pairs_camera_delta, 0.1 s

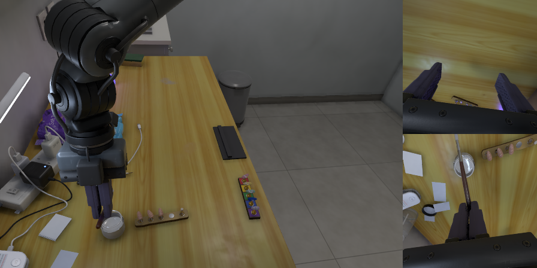R -171 128 473, -3 91 42, 98 -5 17, 7. L 41 300 309, -19 78 60, 16 63 -76, 94. Base. Camera 540, 7 -77 -63

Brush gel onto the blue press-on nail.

R: position x=+0 y=+0 z=+1 rotation rx=+0.0 ry=+0.1 rz=+0.2 grip=+1 | L: position x=+0 y=+0 z=+0 rotation rx=+0.1 ry=+0.0 rz=+0.0 | base forward=+0 left=+0 turn_left=+0.0
